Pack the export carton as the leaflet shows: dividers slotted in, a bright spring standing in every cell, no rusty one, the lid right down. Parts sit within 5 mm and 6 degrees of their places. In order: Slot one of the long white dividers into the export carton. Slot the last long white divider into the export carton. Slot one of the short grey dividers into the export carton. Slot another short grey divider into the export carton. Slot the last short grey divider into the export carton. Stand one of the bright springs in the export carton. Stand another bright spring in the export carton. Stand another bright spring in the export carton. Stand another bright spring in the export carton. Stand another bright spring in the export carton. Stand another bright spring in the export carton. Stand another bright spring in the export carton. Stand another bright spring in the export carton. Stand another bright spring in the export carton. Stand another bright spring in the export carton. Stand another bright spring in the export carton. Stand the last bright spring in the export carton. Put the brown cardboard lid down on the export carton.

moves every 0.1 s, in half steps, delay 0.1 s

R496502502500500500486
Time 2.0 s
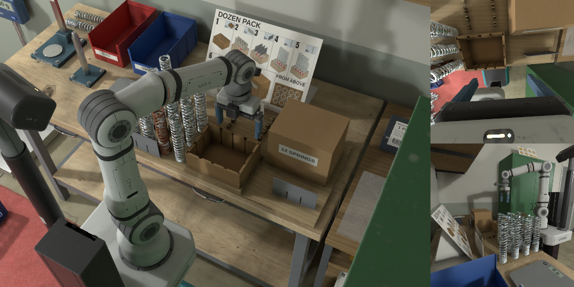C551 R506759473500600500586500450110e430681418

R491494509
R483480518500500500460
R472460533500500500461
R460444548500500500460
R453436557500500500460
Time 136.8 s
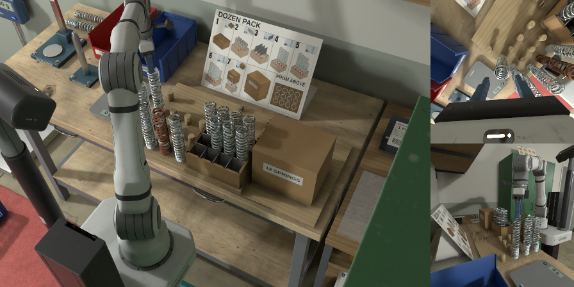C551 R434768556500600500526500403057e430694467

hold
R499502503
R501502502
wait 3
R496518502
R496534502
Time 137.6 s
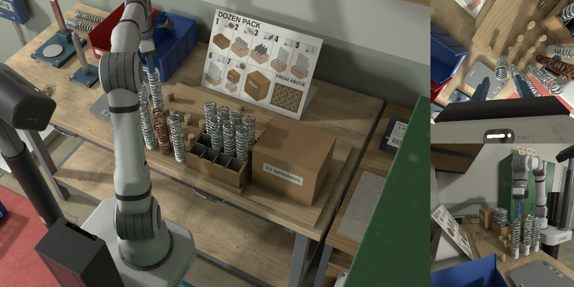C551 R435768556500600500526500403057e430694467

R496550502
R497554504
R499548503
R499536503500500500476
R498522501
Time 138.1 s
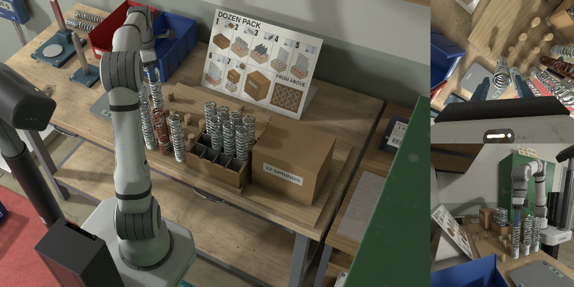C551 R434779556500600500526500403057e430695469

R498510501
hold
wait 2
R496504502500500500492
hold
hold
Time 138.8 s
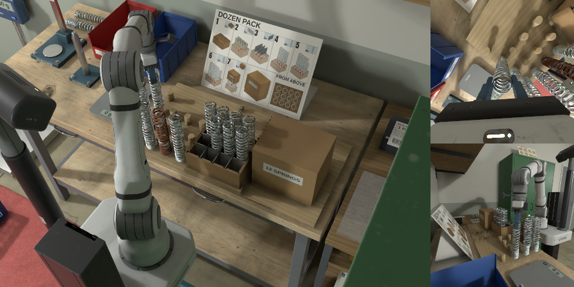C551 R434782556500600500526500403040e430696470

R499486503
R498464501
R498434501
R499410498
R504402491501500497500
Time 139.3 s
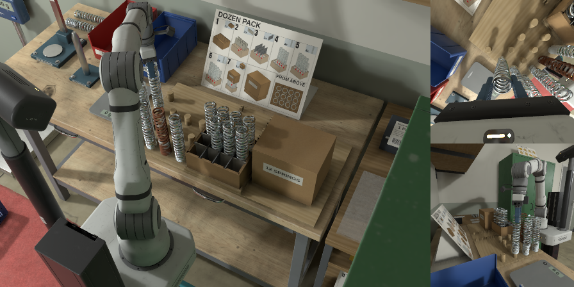C551 R435772556500600500526500403040e430695468

R515408476502500495500
R530430450502500492500
R541452428502500492500
R549466417502500492500
R550470415502500492500
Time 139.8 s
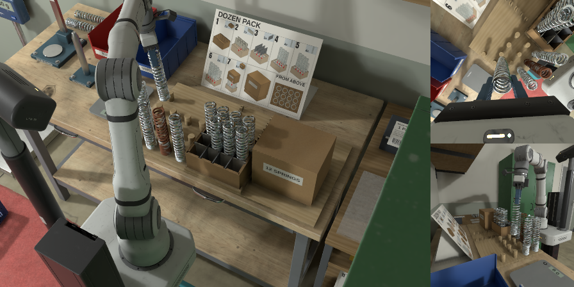C551 R442753543506600502526500403040e431688455

R550472415502500490500
R550470415502500490500
R550470415501500493500
R550470415501500493500
R551470417502500492500
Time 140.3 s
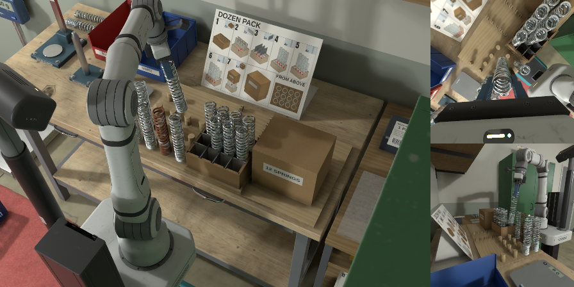C551 R456745520513599504526500403040e432682430

R549474417502500490500
R545496422502500490500
R540522434502500492500
R522554461501500493500
R507576487501500493500
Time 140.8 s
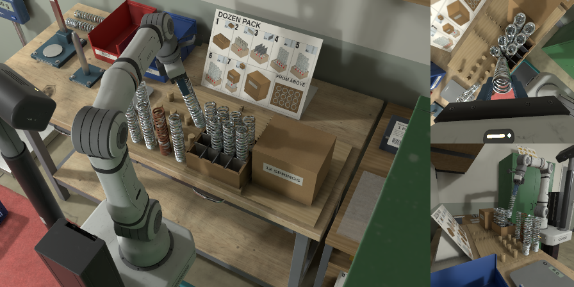C551 R468744499520598507526501404040e428682409

R499570503499500494500
R497546504
R496520502
R496506502502502499500
hold
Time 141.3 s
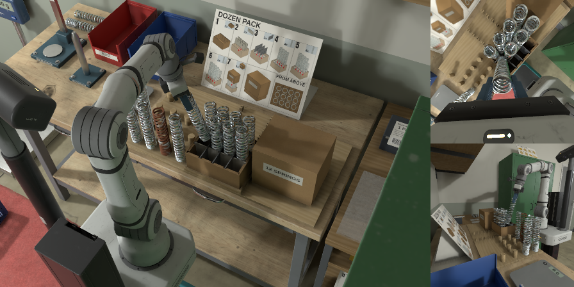C551 R469757498523597506526500404040e428682409

R496500502
hold
hold
R496500502499500498500
R495500503
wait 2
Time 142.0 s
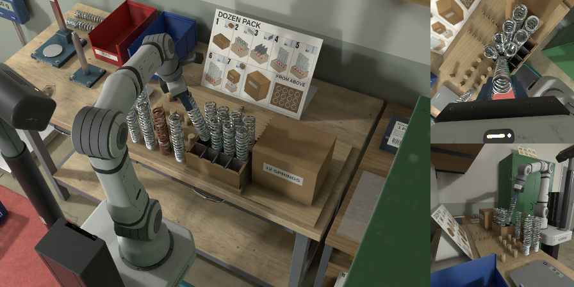C551 R469757498524597506526500403040e428682409

hold
R496508502
R496514502
R496516502
R496514502
R491512500
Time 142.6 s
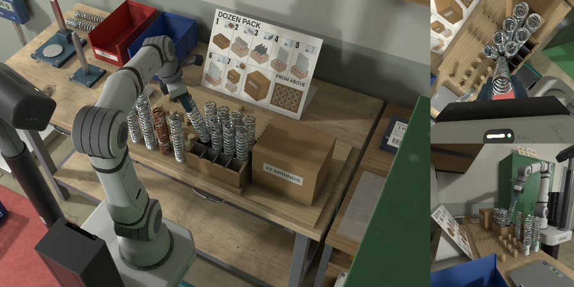C551 R469759498524597506526500403040e428682409

R486508499
R486504499
R487502498
R496500502499500503500
R505500504498500508500
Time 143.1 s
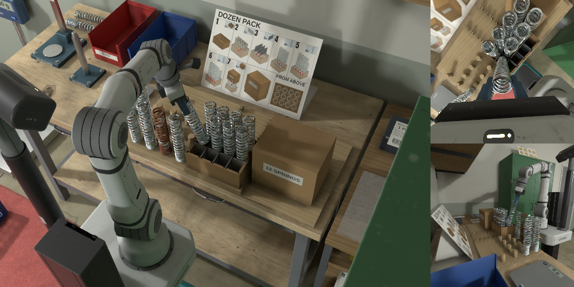C551 R467761498524597506526500403040e428682409

R514502509496500514500
R518504509496500514500
R518504509496500514500
R515506508497500511500
R514514506498500508500
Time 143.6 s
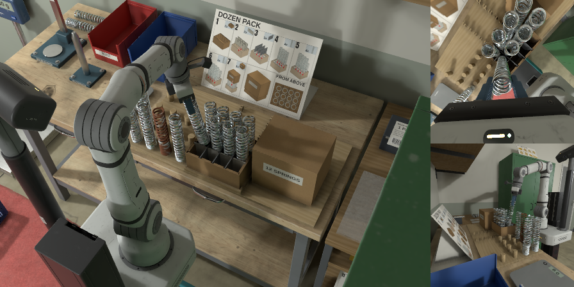C551 R471762499513599503526500403040e429681414

R514520506498500508500
R515528508498500508500
R515536508498500508500
R512546505497500506500
R506550503498500505500
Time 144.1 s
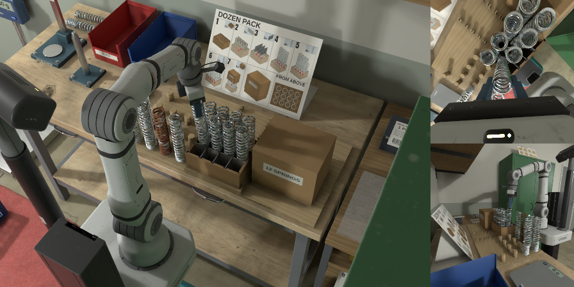C551 R476768500504600501526500403040e432681421

R502548504499500503500
R501540502
R499530503
R497520504498500501510
R496510502500500500507
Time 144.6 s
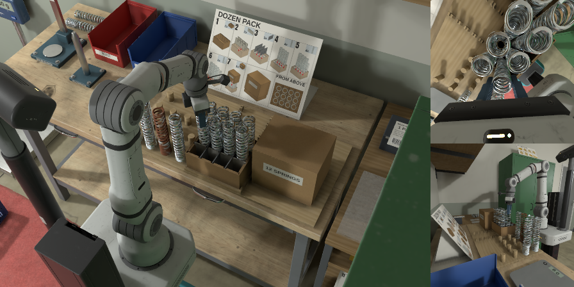C551 R477780501502600500526500403040e435682427

R498506501
R497504499500500500500
hold
hold
hold
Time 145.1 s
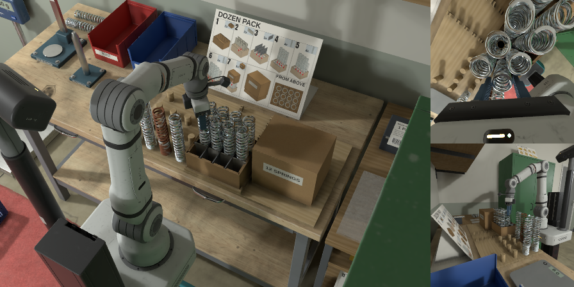C551 R477781501501600501526500403047e435682428

hold
hold
R496488502
R496468502
R496444502
R490432503500500500506
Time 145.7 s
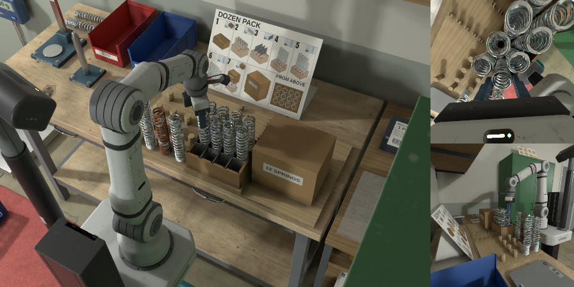C551 R477778501501600500526500403047e434682426

R460442501
R430464501498500501510
R416492499
R421512501499500503500
R439518501
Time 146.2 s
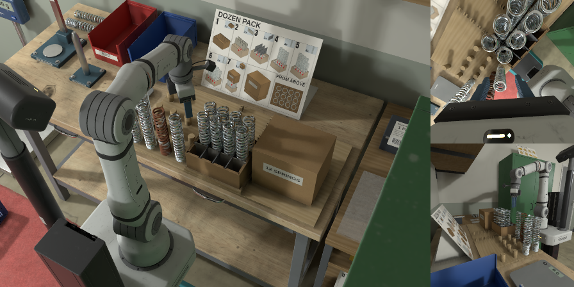C551 R465765500501600500526500403057e431681419

R460516501
R479510502
R492506502
hold
hold
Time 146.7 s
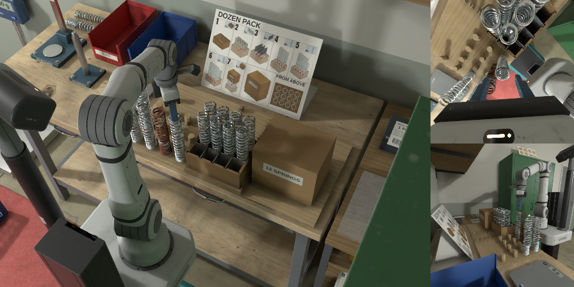C551 R456768500500600500526500403057e430681417

hold
hold
R496518502
R494534501
R494548501
R496554502
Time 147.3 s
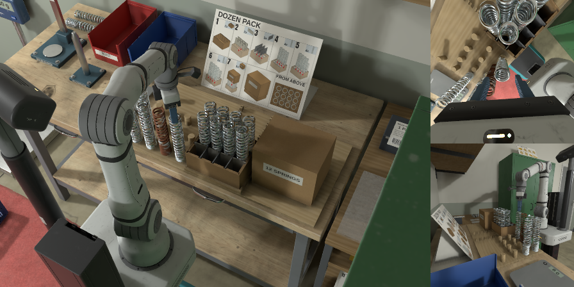C551 R456771500500600500526500403057e430681418

R498548501
R499536503500500500476
R498522501
hold
R496504502
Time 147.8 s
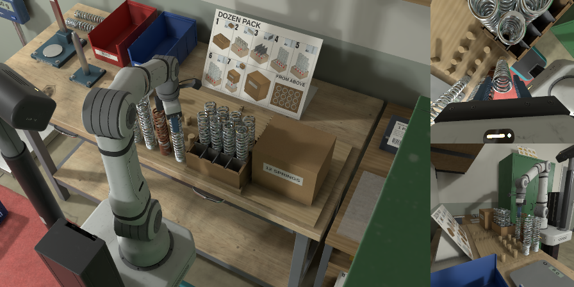C551 R456782500500600500526500403044e431681422

hold
hold
R496504502500500500492
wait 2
R496484502
R496462502
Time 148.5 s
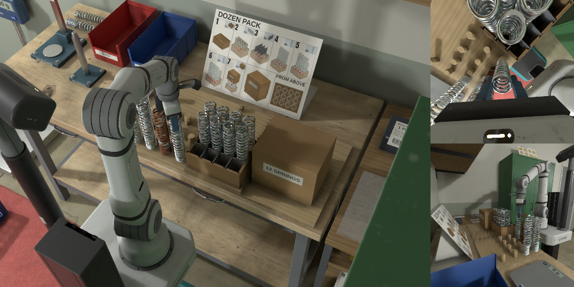C551 R455782500500600500526500403040e431681422

R499434503
R498410501
R501398497
R507400487
R524418465502500495500
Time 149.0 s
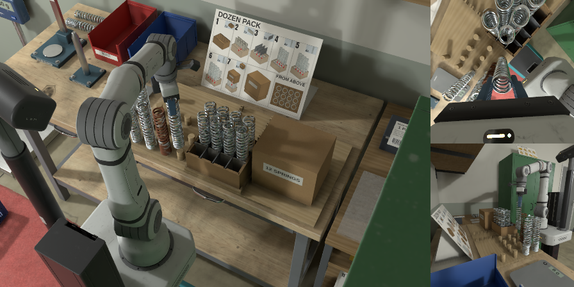C551 R456760499500600500526500403040e430681415

R541444444503500489500
R556478430504500486500
R568508428503500485500
R579524436502500483500
R586524445504500482500
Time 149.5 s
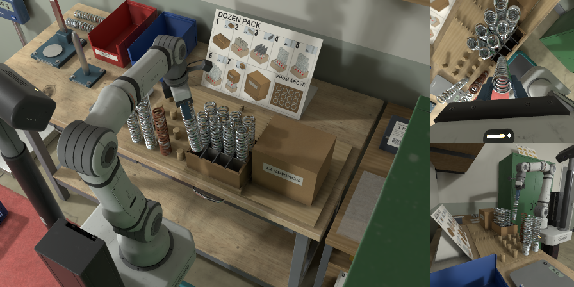C551 R471752483510599503526500403040e423683400

R588522456503500485500
R582520463503502485500
R564516475502502487500
R542510485500500491500
R520506494
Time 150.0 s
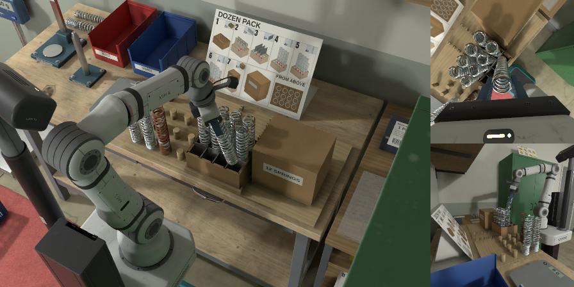C551 R491757472522597506526501403040e416684399

hold
hold
hold
R495506503
R493514504
R495516503
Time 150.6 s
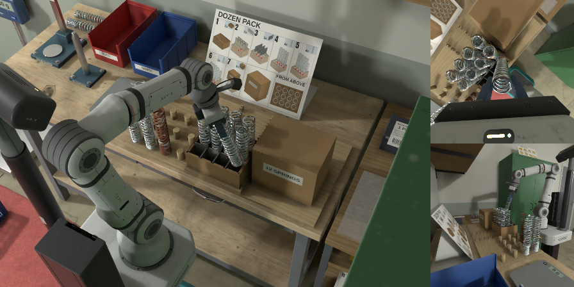C551 R493758471523597506526500403040e416684400

R495514503
R490512503
R485508501
R484504499
R484502499
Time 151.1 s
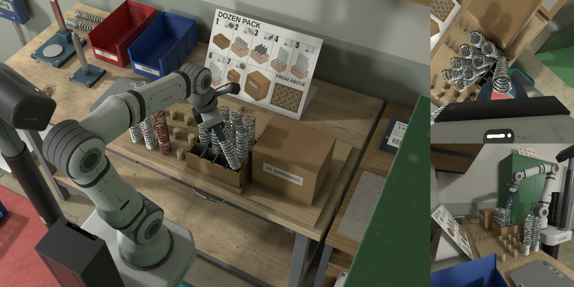C551 R492761471523597506526500403040e416684400

R494500501499500503500
R505500504498502508500
R515502508494502514500
R519504510494500514500
R518506509495500512500
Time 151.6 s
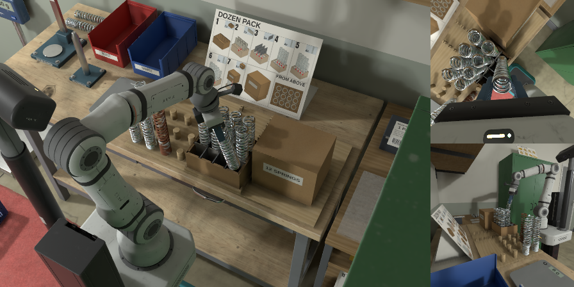C551 R493761471518598505525501403040e417683403

R514506506496500509500
R513512507496500509500
R515520508496500509500
R515530508496500509500
R513536507498500508500
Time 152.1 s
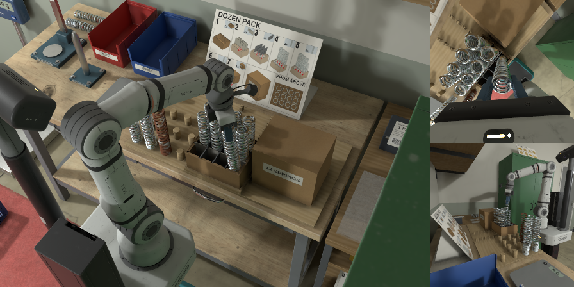C551 R498764473507600502526500403040e424682412

R510544506499500507500
R506548503498500505500
R505548504
R500542504498500501500
R496530502
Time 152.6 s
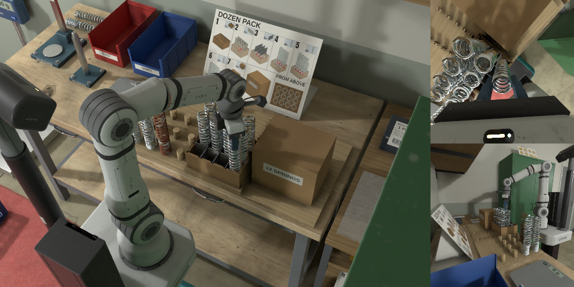C551 R501776473501600500526500403040e432681419

R496518502500500500510
R496510502500500500507
hold
R496504502
hold
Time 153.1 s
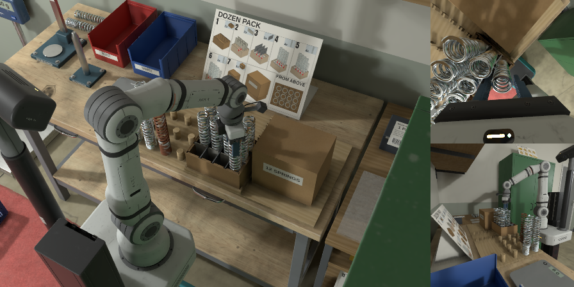C551 R501781473500600500526500403049e434681421

hold
hold
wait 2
R496484502
R497462504
R494436506
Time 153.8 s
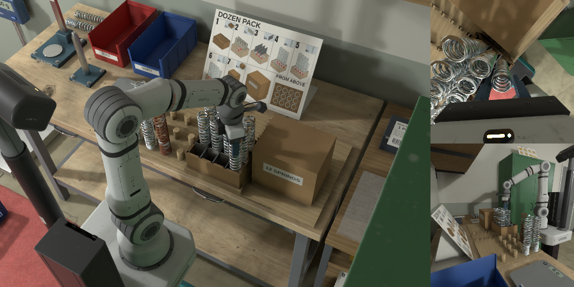C551 R501780473500600500526500403047e433681420

R483422511500500500503
R455434526
R425458542500500500504
R410482552
R405496555500500500505
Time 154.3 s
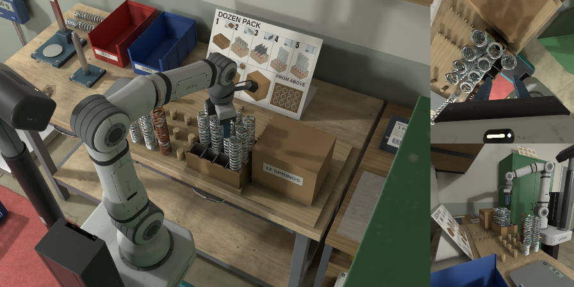C551 R493763478501600500526500403047e427681414

R406506557
R403512556
R403514556
R406514557499500503503
R406514557
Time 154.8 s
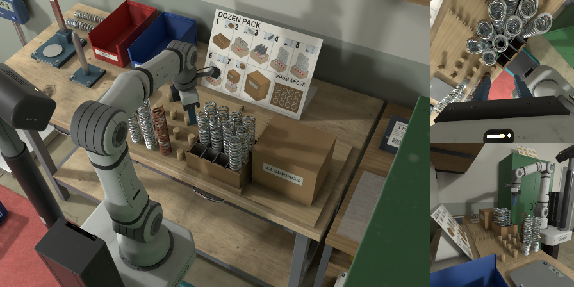C551 R468763493501600500526499403052e428681412

R404516558
R403516556
R405514555501500502503
R411514554
R418514550
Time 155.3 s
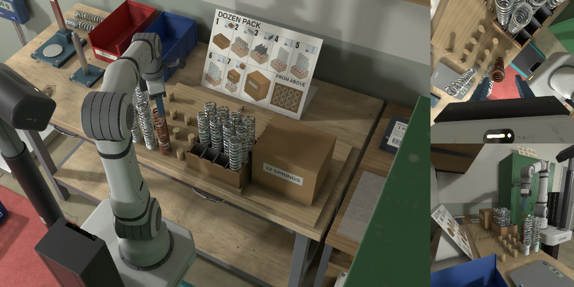C551 R443766507501600500526499403058e431681421

R436512538
R455510526
R476506515
hold
hold
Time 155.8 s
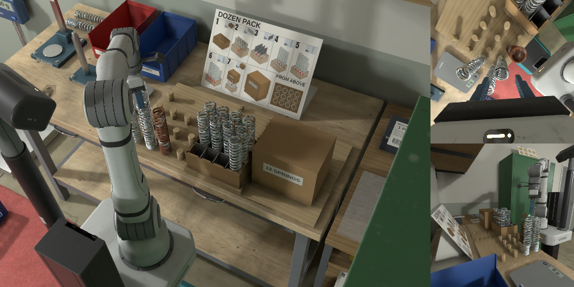C551 R429768516501600500526499403058e430682430

hold
hold
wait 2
R500502500
hold
hold
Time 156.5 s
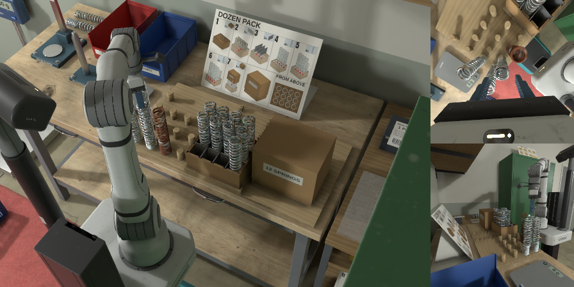C551 R429768516500600500526500403058e430682430

hold
R497518504
R495536503
R495550503
R497554504
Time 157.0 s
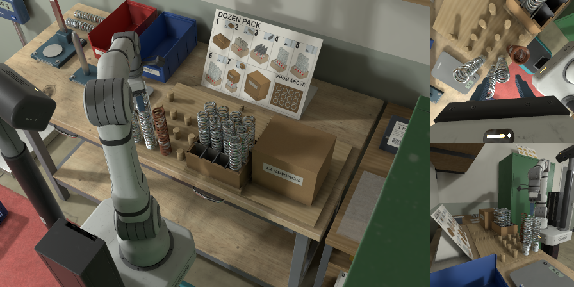C551 R429773516500600500526500403058e430682431

R499548503
R498536501501500502475
R496520502
R498510501
hold
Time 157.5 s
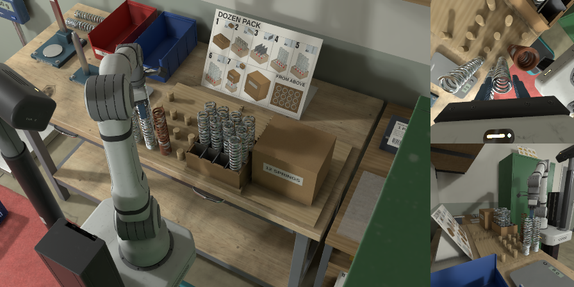C551 R429782516500600500526500403041e429683435

hold
hold
R497504504499502498492
hold
R498504501500500500500
hold
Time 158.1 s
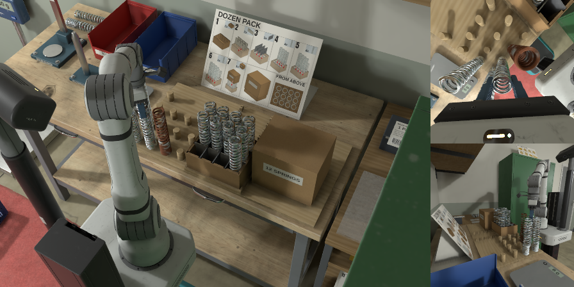C551 R429782516500600500525500403040e429683435

hold
R497486504
R498466501
R497436499
R496414493
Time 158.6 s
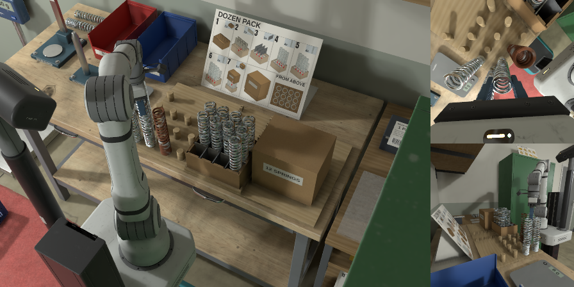C551 R429777515500600500525500403040e429683434

R495412469
R494422442
R505438425501500497500
R522456423
R551478430502500495500
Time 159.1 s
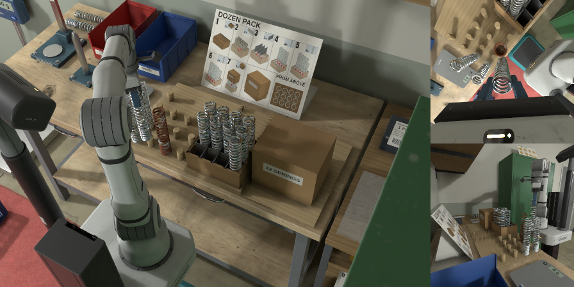C551 R430756502501600501525500403040e431681416

R575496440502500492500
R588504449502500487500
R595504457503500485500
R597504460502500483500
R597504460502500483500
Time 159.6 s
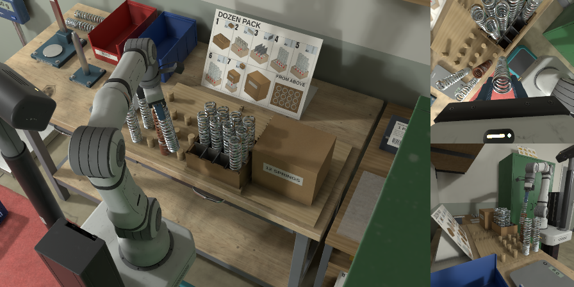C551 R452755487510599503525501403040e428683398

R596504463503500485500
R594504464503500485500
R581506473502500487500
R566506483502500490500
R550506496
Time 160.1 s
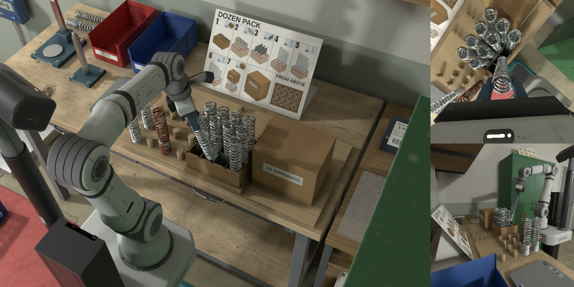C551 R476756477521598506526501403040e419685393

R536506504
R519506506
hold
hold
hold
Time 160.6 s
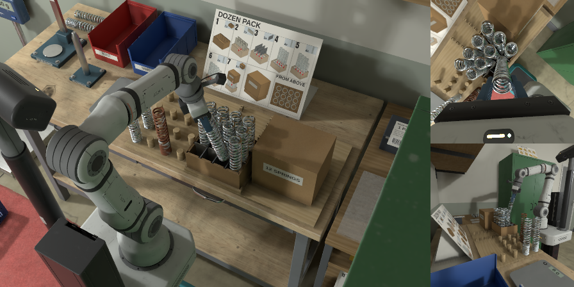C551 R483757477523597506526500403040e418684397

hold
hold
R495500503
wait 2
R495506503
R493512504
R495516503
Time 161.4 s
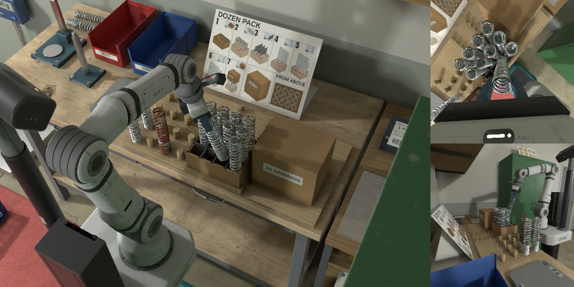C551 R483758477523597506526500403040e418684397

R495514503
R489512501
R484508499
R484504499
R487502500
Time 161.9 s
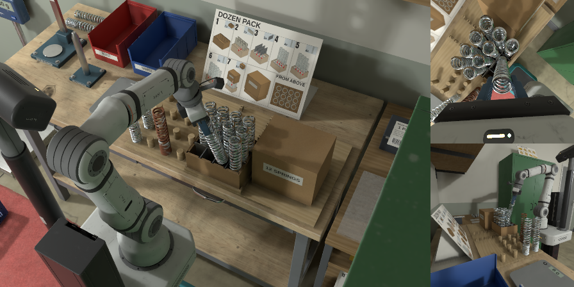C551 R481761477523597506526500403040e418684397

R495502503499500503500
R503500505498500508500
R513502507496500514500
R518504509495500516500
R518506509496500514500
